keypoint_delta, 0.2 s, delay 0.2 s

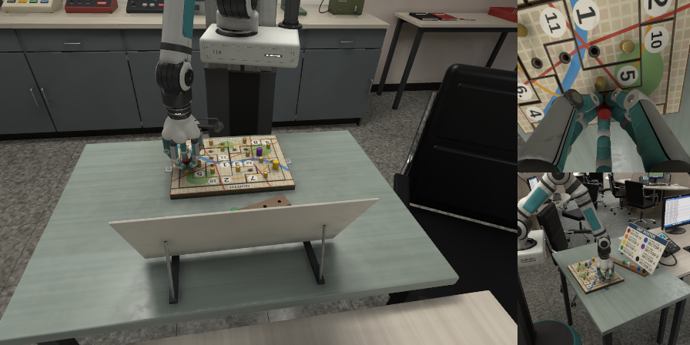R -186 531 717, 0 100 0, -82 0 -58, 15, tips 0 -16 147, 16 -5 147, 9 13 147, -9 13 147, -14 -4 147. Base. Camera 568, 2 62 79, 100 -4 0

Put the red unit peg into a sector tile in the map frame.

R500497499510500508491500494t500492499i507497499m504506499r495506499l492498499 B500500500
